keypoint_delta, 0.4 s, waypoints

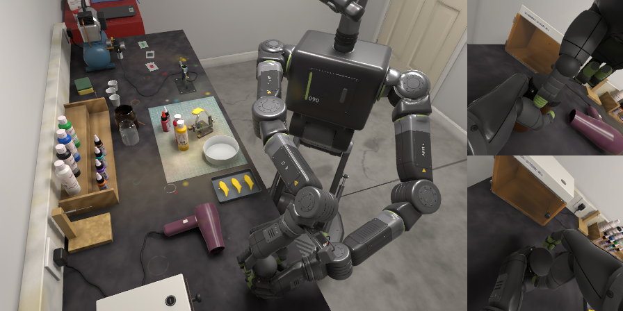R 84 744 352, -1 100 0, -97 -1 -25, 68, tips 15 7 124, 24 90 126, 6 90 126, -10 42 58, -22 41 53. L 56 803 366, -83 34 45, 49 4 87, 21, tips 15 -26 123, 20 -63 124, 4 -60 123, -13 -64 121, -27 -75 109. Camera 856, 1 72 70, 100 -1 0

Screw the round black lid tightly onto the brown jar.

R502501499502501517498501484t500492500i500500500m500500500r500499505l500499505 L499499500494502485509503514t502472491i500509498m500500500r500503499l500504500
